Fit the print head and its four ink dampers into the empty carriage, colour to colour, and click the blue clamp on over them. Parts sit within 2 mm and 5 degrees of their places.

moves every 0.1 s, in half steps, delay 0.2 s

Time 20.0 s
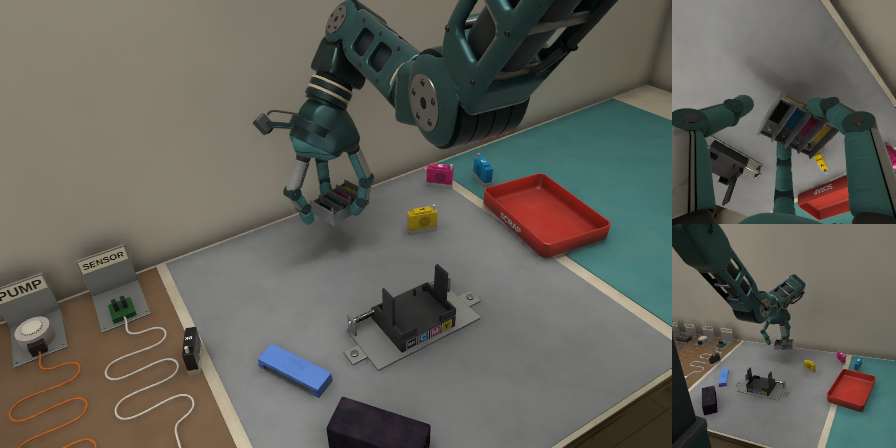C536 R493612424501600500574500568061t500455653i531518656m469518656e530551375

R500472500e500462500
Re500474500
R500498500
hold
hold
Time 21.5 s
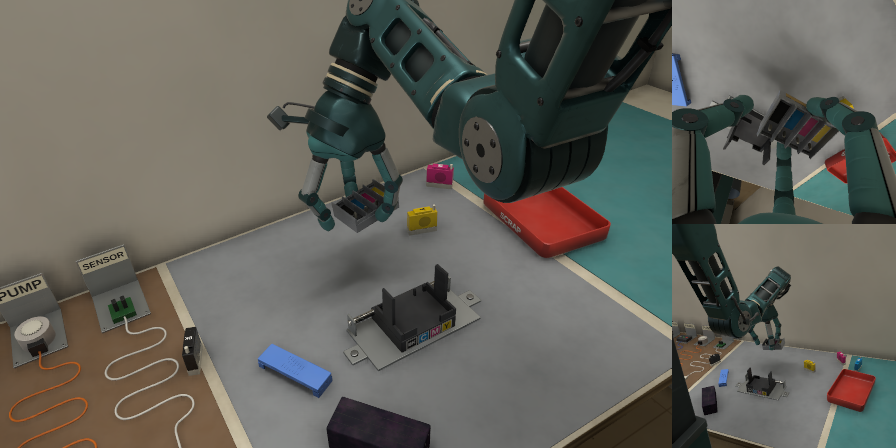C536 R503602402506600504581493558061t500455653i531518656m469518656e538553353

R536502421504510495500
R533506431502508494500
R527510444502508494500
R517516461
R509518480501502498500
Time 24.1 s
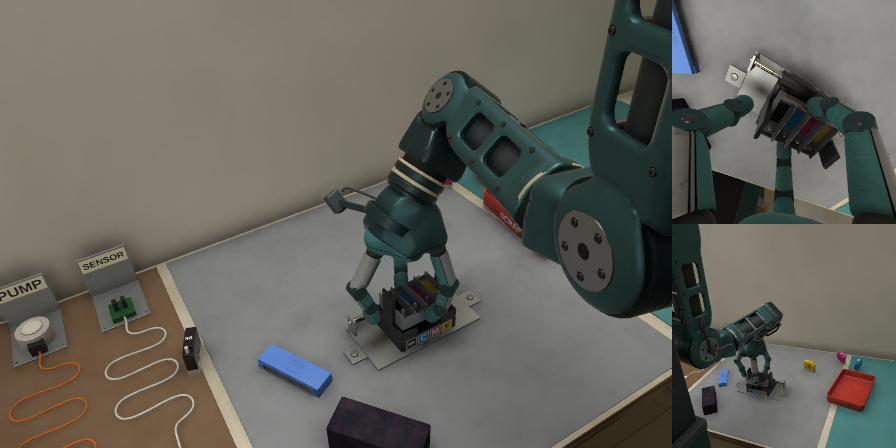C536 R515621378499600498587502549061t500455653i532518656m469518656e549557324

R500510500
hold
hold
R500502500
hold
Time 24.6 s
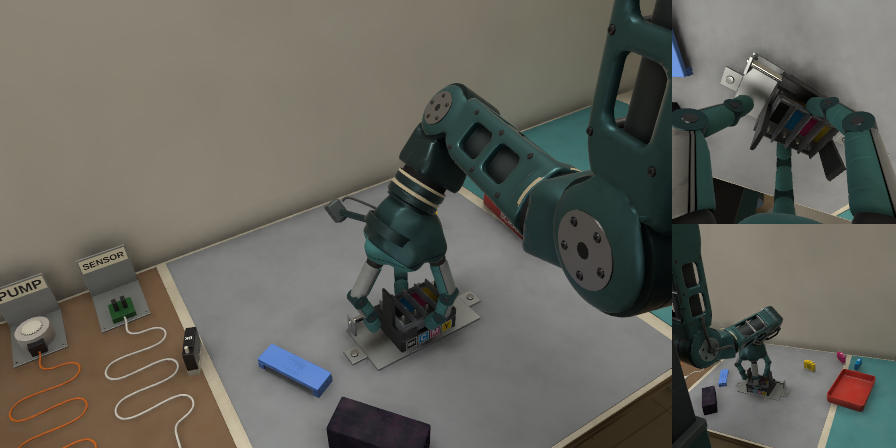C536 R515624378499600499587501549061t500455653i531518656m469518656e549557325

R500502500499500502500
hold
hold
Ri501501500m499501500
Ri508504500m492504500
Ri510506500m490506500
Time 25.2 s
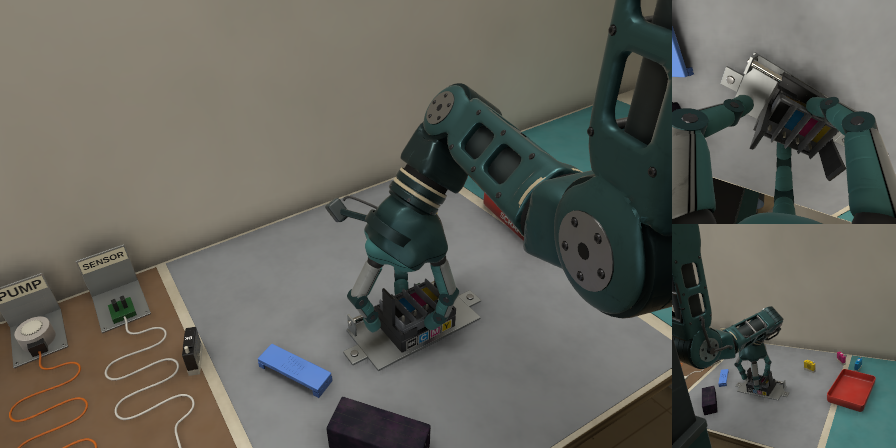C536 R515624378498600499587502549061t500455653i531518656m469518656e549557324

Ri509505500m491505500
Ri501501498m499501498
Ri497498497m503498497
hold
Ri498499498m502499498
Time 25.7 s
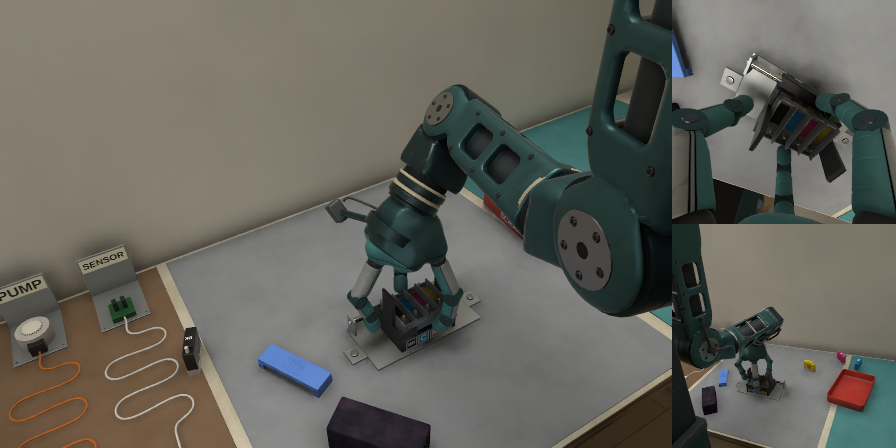C536 R515624378498600499587502549074t500455653i540523655m460523655e549557325

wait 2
R500490500
R500478500
R500462500
R500448500
R500440500
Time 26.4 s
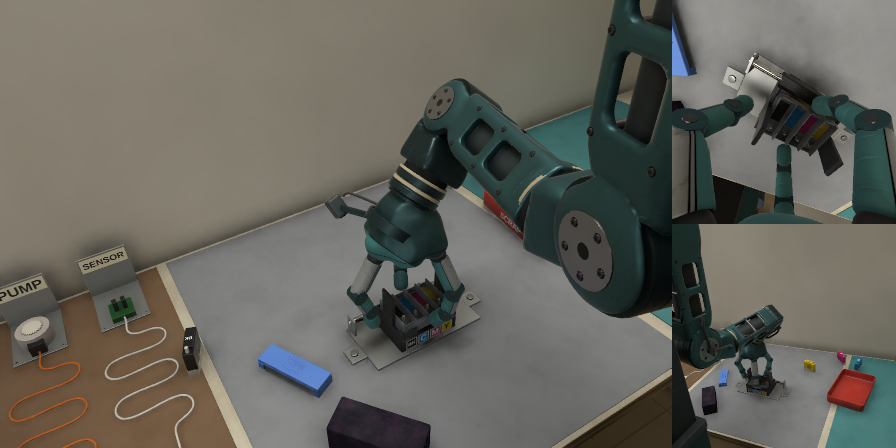C536 R515622378498600499587502549069t500455653i537521653m464521653e549557324

R500442500
R500454500
R500468500
R500484500
hold
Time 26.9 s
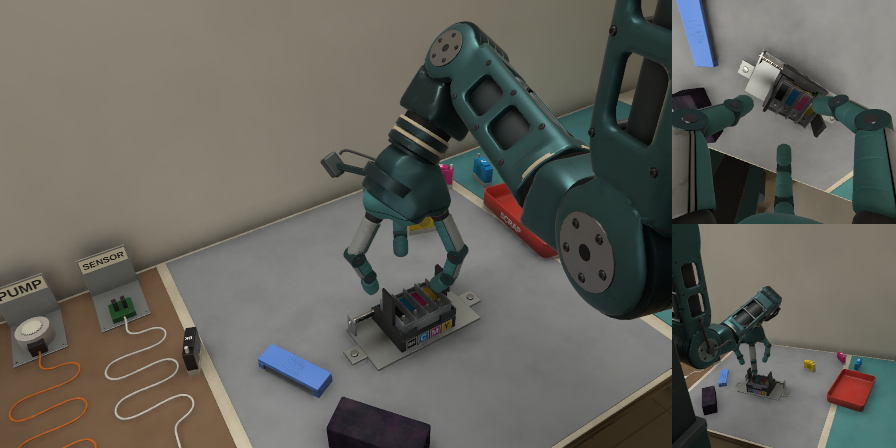C536 R515607378498600499587502549069t500455653i537521653m464521653e549557324

hold
Rt500511500
Rt500524502
Rt500532495
Rt500540481
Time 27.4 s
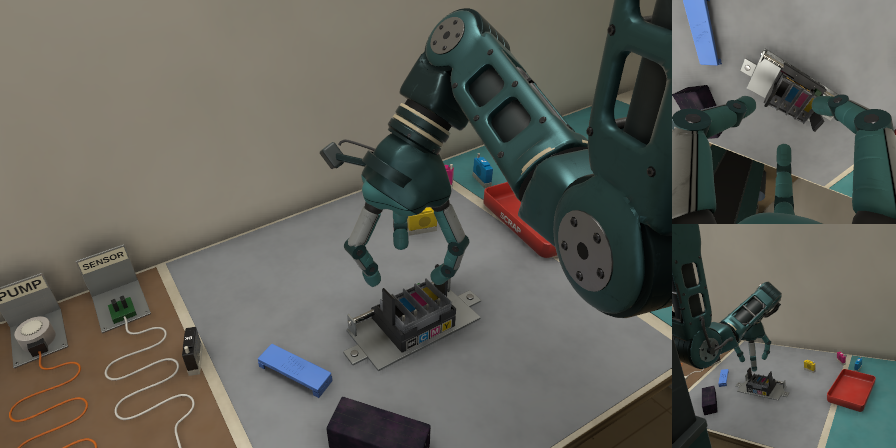C536 R515605378498600498587502549065t500462653i537521653m464521653e549557324

Rt500541469
Rt500533470
Rt500524474
Rt500513484
Rt500505489
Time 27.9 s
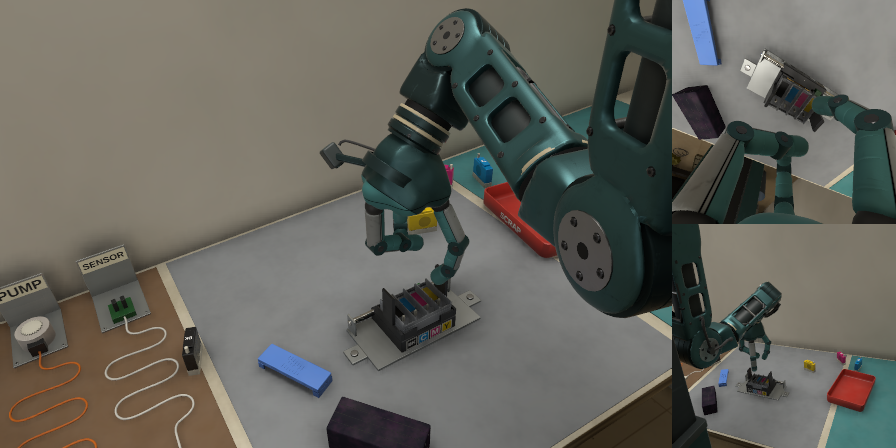C536 R515605378498600498587502549053t500521621i537521653m464521653e549557324

hold
Rt500500497
Rt500500498
R501498503503500499500
R505494516509496499500
R510490535519490500500
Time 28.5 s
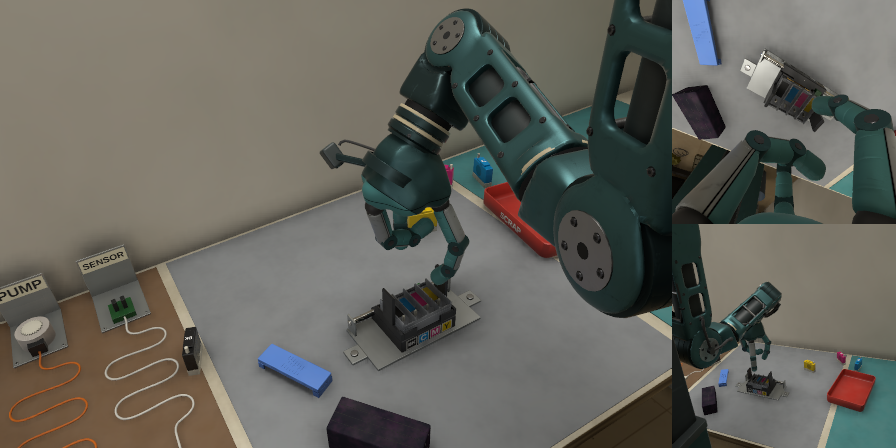C536 R516605378499600499587502549059t500530606i537521653m464521653e549557324

R516490554528482499500
R518490567535474495500t500500501
R519492571539466490500
R519494571538460485500
R518496567535456482500
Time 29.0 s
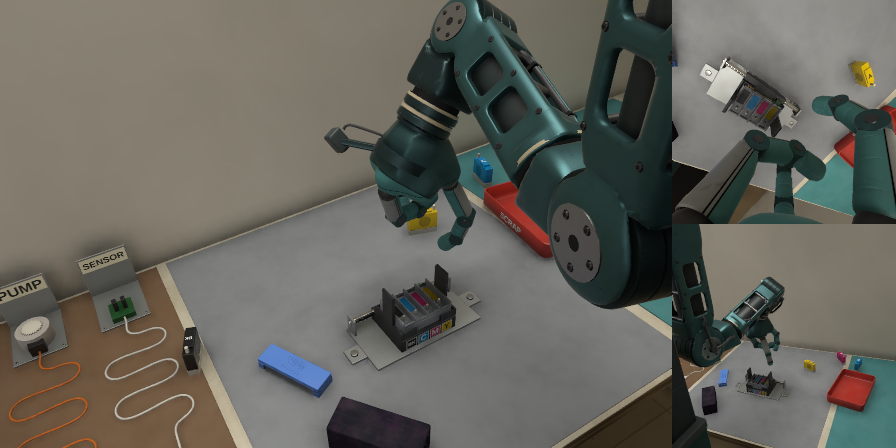C536 R519602392499597522578486562059t500530606i537521653m464521653e548557326

R517498563532454479500
R516500560528454478500
R517500558525452476500
R517502558518450476500
R517508558512448475500
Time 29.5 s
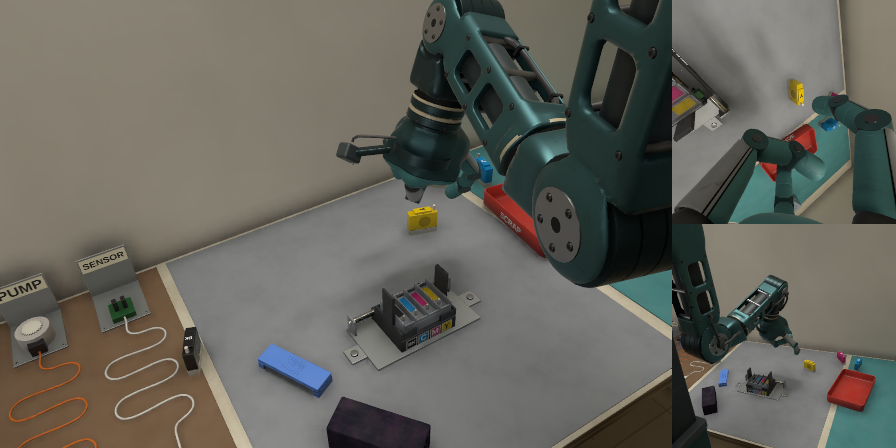C536 R524602410500586551541454579059t500530606i537521653m464521653e547557331

R515526557501448477500
R512544552488452479500
R510556539476466484500
R505558525468480488500
R501546511475490492500
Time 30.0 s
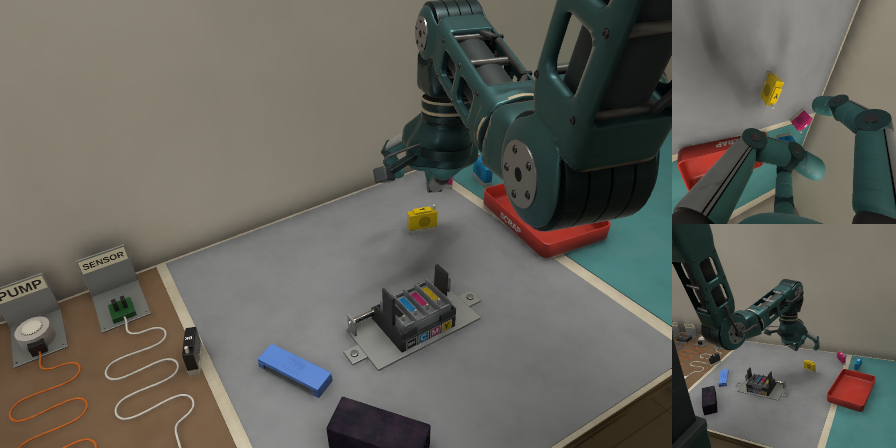C536 R528609425493586550491450586059t500530606i537521653m464521653e544555345

R499532502484496497500
R501516498492500499500
R501504498
hold
hold
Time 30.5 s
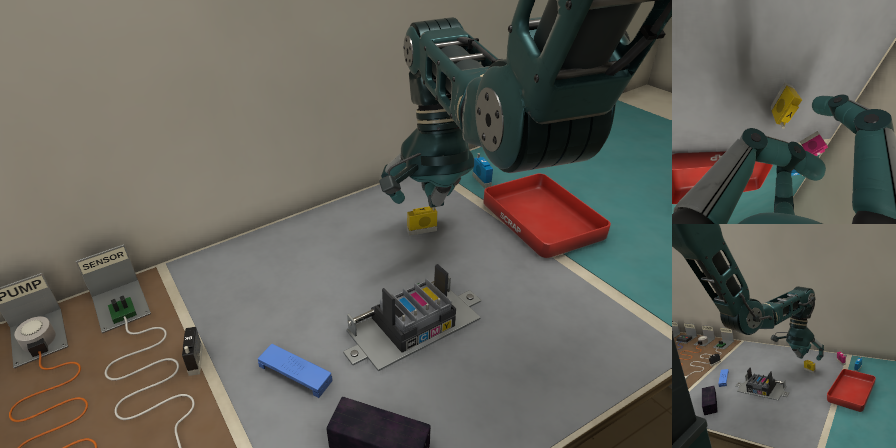C536 R529619427494594534483466592059t500530606i537521653m464521653e542551360

R497516501500498500500
R497530501
R498536499
R500534500
R500528500
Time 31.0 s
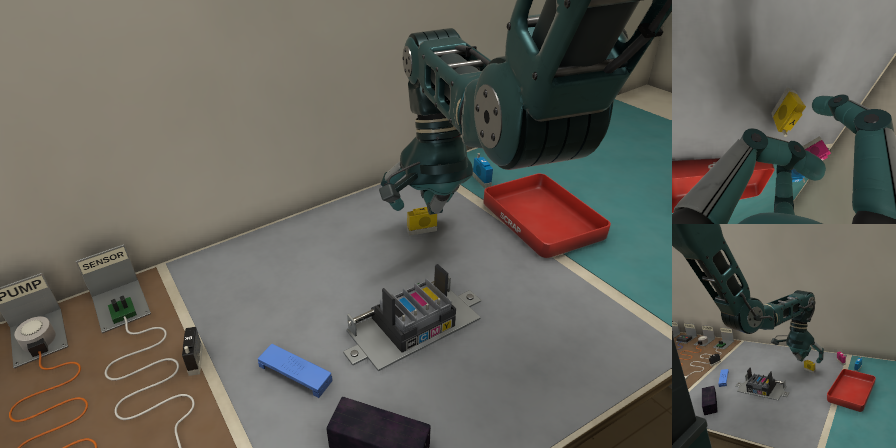C536 R529623428494594534483466592059t500530606i537521653m464521653e542551360

R500518500
R500510500
hold
hold
hold
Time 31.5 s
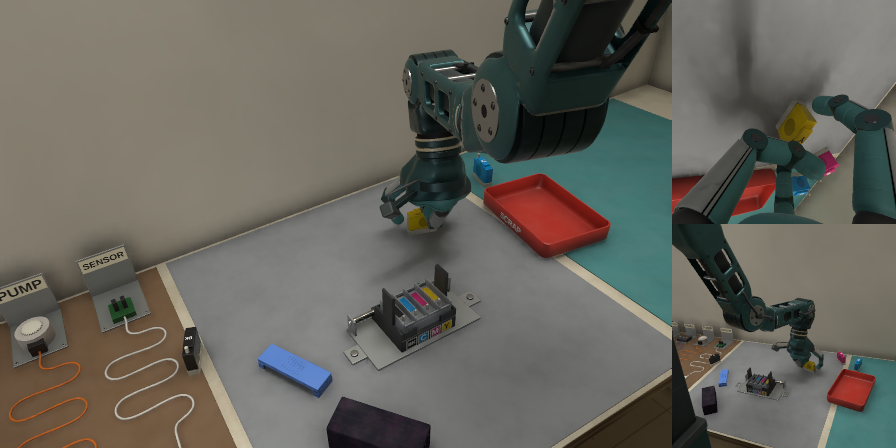C536 R529629427494594534483466592059t500530606i537521653m464521653e541550362

Ri482490500m518490500
hold
hold
Ri482490496m518490496
Ri479488494m521488494
hold
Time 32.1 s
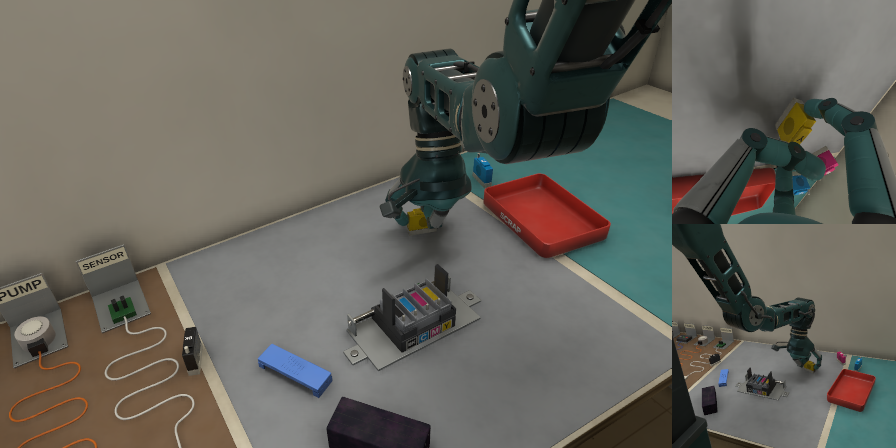C536 R529628427494594534483465592047t500530606i529517655m471517655e541550362

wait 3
R500494500
R500484500
R500470500
R500460500
R501462498
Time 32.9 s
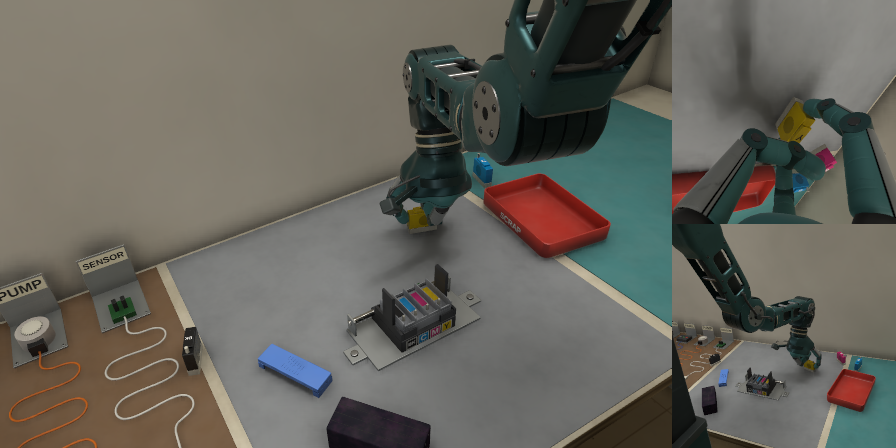C536 R529626427494594534483465592047t500530606i528516656m472516656e541550361

R501470498
R500484500
hold
R499500502
hold
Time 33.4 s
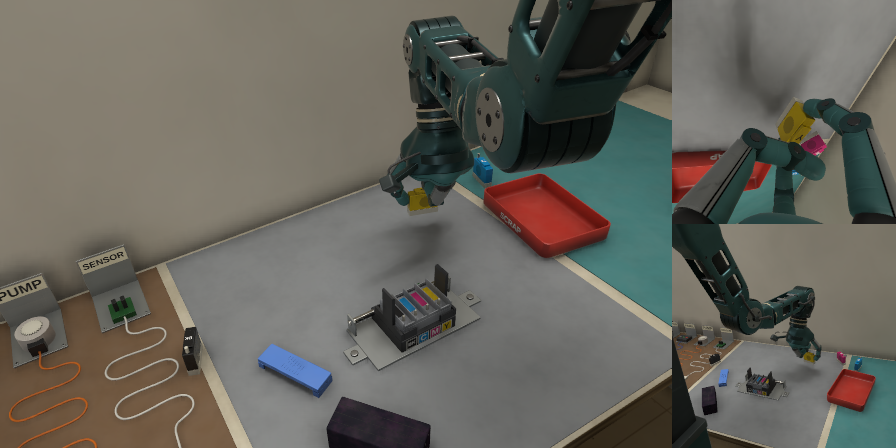C536 R529618427494594534483466592047t500530606i528516656m472516656e542551360

R500496500
R501480498508498501500
R499460496520496502500
R499440489532490504500
R502426482539482504500
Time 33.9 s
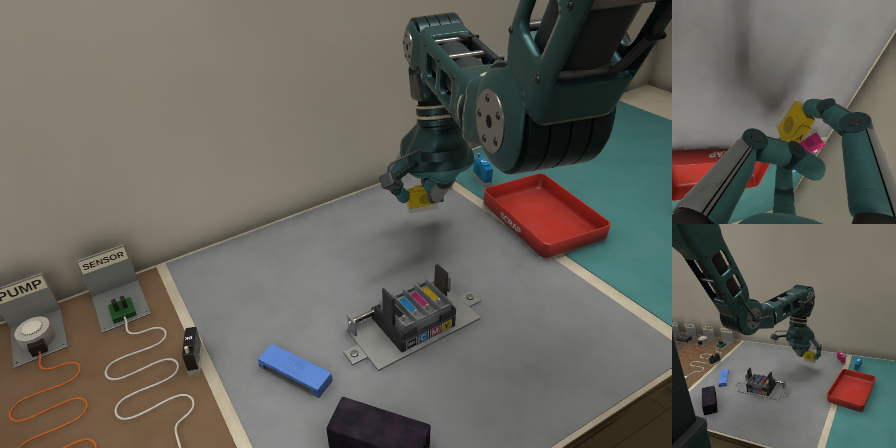C536 R529616428493593536482463591047t500530606i528516656m472516656e542552358

R504428470536466499500
R504440463528452490500
R502462461516444482500
R500484460507442479500
R500498460499442479500
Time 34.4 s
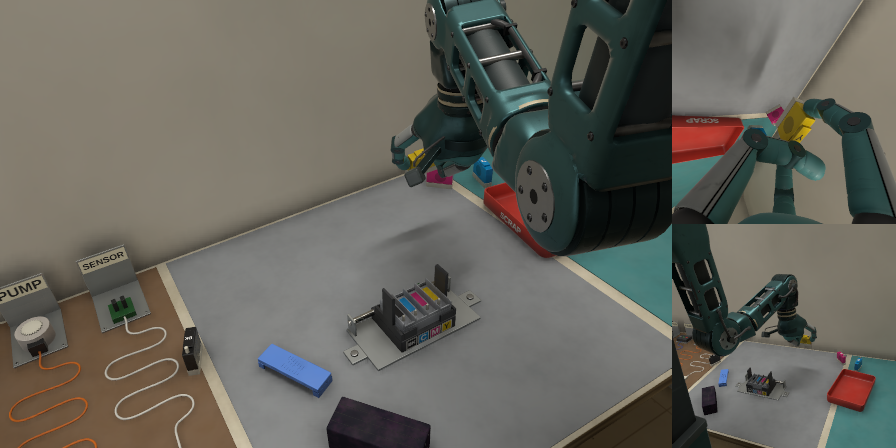C536 R529598422480579559461439569047t500530606i528516656m472516656e546557337

R501502458495442477500
R502502456492444479500
R502502456488444479500
R500504456485442480500
R500504456484442484500
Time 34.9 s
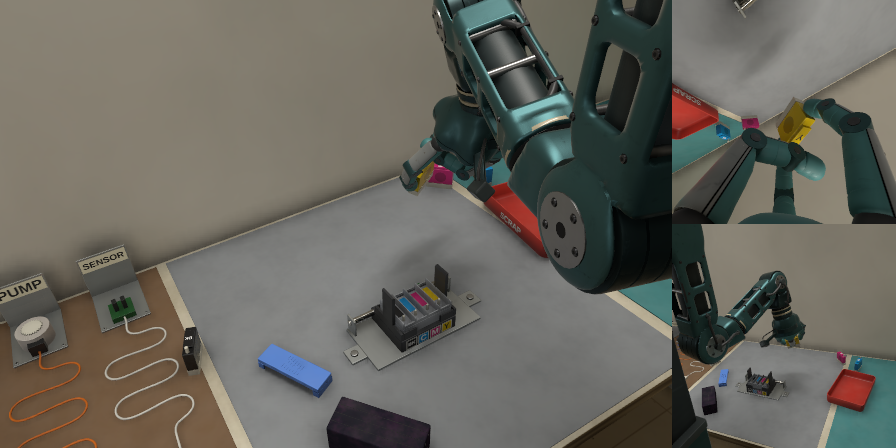C536 R529596410467584543420451536047t500530606i528516656m472516656e548557329

R500504454482442486500
R500506454480442489500
R500508454480442491500
R500510456481442494500
R498516461487448496500
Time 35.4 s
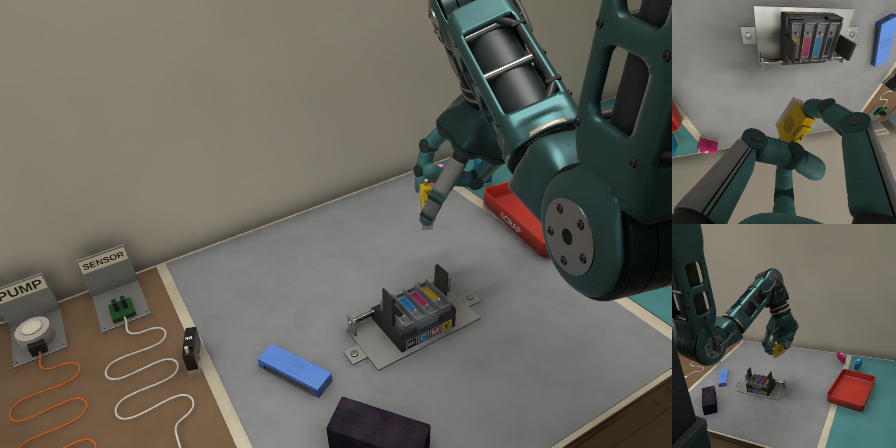C536 R529598396466593510406466492047t500530606i528516656m472516656e548557328

R498522468494456498500
R499526477498470499500
R500526487500484500500
R500516494500494500500
R501504498500498500500
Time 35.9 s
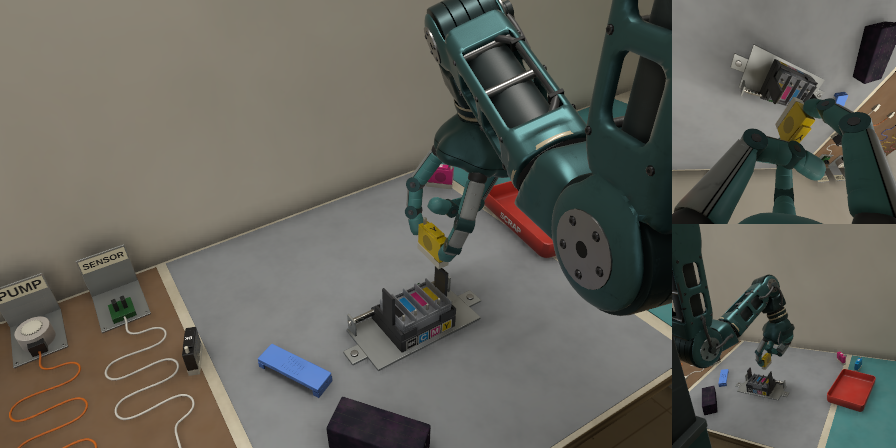C536 R529603386471595486416467456047t500530606i528516656m472516656e549557325

hold
hold
R499508502
R499516502500502500500
R499526502
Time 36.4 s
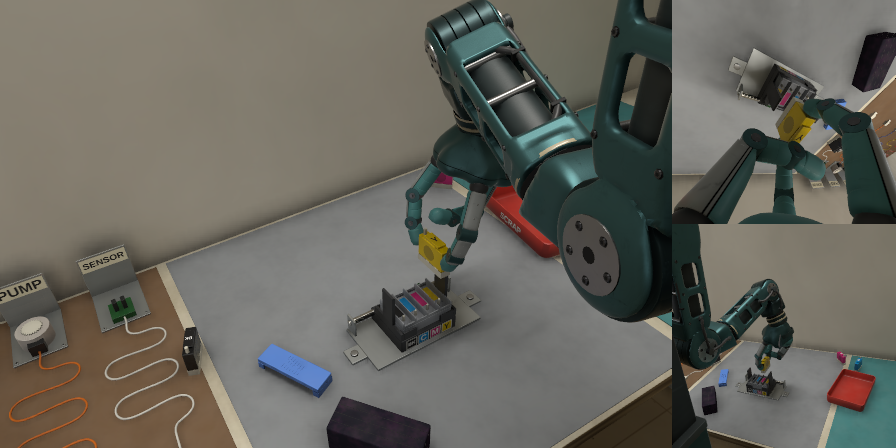C536 R529605385471595485418467453047t500530606i528516656m472516656e549557323

R500532500
R500534500
R500532500
R500526500
R500520500
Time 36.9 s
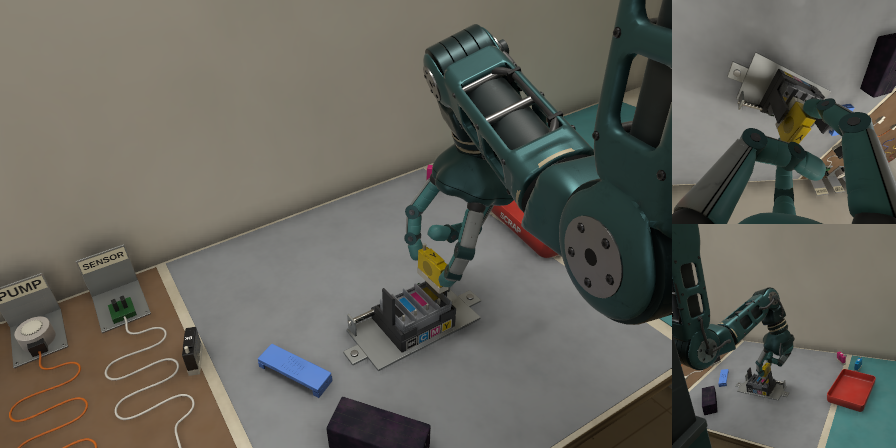C536 R529612386471594485418467454047t500530606i528516656m472516656e549557323

R500518500
R500516500
R502516501
R502518501
R500518500
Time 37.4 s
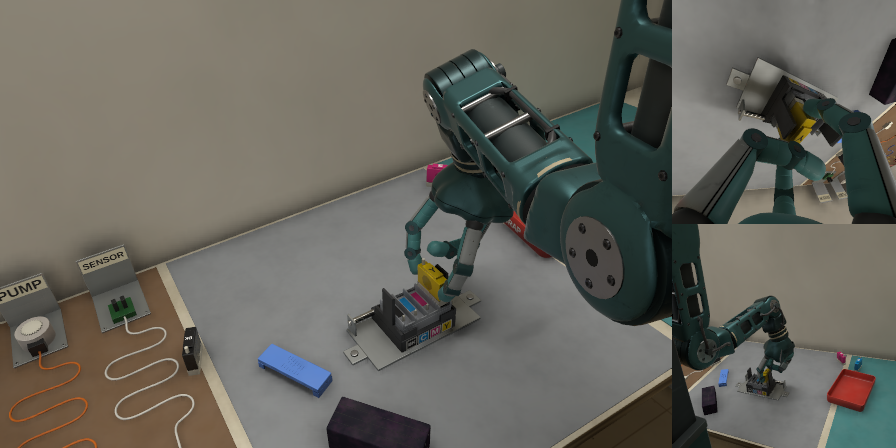C536 R529617385471594485418467454047t500530606i528516656m472516656e549557323

R500514500
R500514500
R500510500
R500504500
R500498500
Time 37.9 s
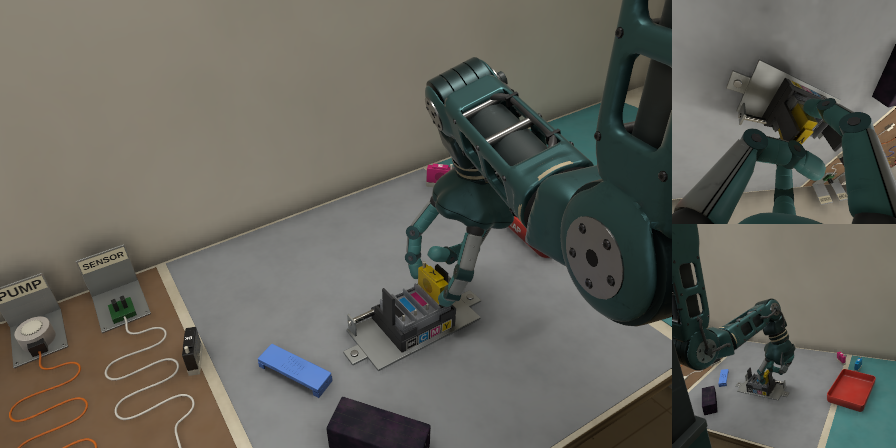C536 R529619386470594485418467454047t500530606i529516656m472516656e549557323

R500498500
R500498500
hold
hold
Ri501501499m499501499
